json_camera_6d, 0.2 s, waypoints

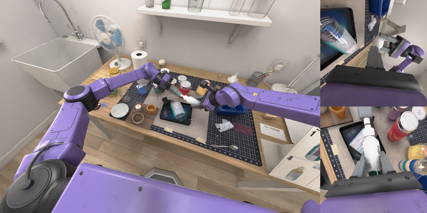R 197 -19 591, -36 11 92, 50 -82 30, 38. L 104 -71 602, 81 59 9, 37 -38 -85, 0. Base. Head 12 53. Camera 610, 0 -60 -80
{"right": {"position": [0.197, -0.019, 0.591], "rotation": [-0.789, -0.565, -0.241, 0.495, -0.817, 0.296], "gripper": 0.038}, "left": {"position": [0.104, -0.071, 0.602], "rotation": [0.463, -0.716, 0.523, 0.371, -0.379, -0.847], "gripper": 0.000}, "base": [0.000, 0.000, 0.000], "head": [0.204, 0.930]}

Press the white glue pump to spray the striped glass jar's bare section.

{"right": {"position": [0.198, -0.020, 0.591], "rotation": [-0.788, -0.564, -0.245, 0.493, -0.818, 0.296], "gripper": 0.026}, "left": {"position": [0.115, -0.065, 0.600], "rotation": [0.464, -0.714, 0.524, 0.372, -0.380, -0.847], "gripper": 0.000}, "base": [0.000, 0.000, 0.000], "head": [0.203, 0.930]}
